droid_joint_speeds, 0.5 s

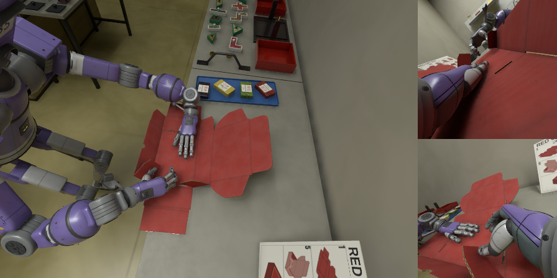R joints 57 30 -13 107 66 -55 35, 576 -82 834, 4 83 -56, 99 4 14, 45, tips 14 16 125, 21 76 125, 4 76 125, -12 76 122. L joints 91 27 -48 51 111 -72 -85, 627 95 730, 7 -38 -92, -4 92 -39, 29, tips 55 -104 74, 27 -143 97, 5 -153 102, -18 -145 97. Torso joints 279. Base. Camera 739 -380 1528, -2 55 -83, 99 12 6

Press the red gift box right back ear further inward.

[-0.17, 0.23, 0.30, 0.00, 0.15, 0.04, -0.02, 0.54, 0.001, 0.003, 0.000, 0.000, 0.000, 0.000, 0.000, 0.000, 0.000, 0.000, 0.000, 0.000, 0.00, 0.00, 0.00, -0.01, 0.00, 0.00, -0.01, 0.85, 0.000, 0.000, 0.000, -0.001, 0.002, 0.002, 0.000, 0.000, 0.000, 0.000, 0.000, 0.000, 0.000, 0.000, 0.000, 0.000]
